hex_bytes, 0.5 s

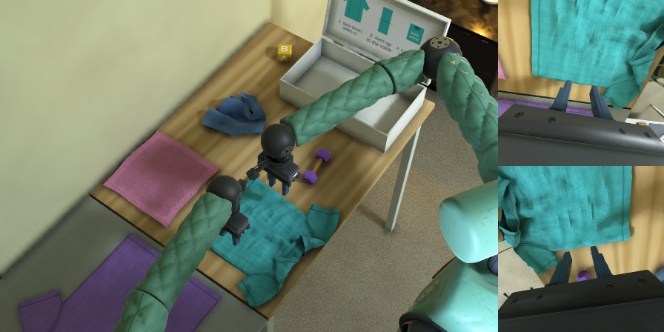R 20 1579 1050, 1 100 0, -76 1 65, 37. L -114 1578 895, 0 100 0, 76 0 -65, 35. Base. Camera 1670, -3 81 58, 100 4 0

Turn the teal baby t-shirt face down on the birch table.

7D7C579357F280D7FFB1778C3AC93D7F6800801AD5800800800
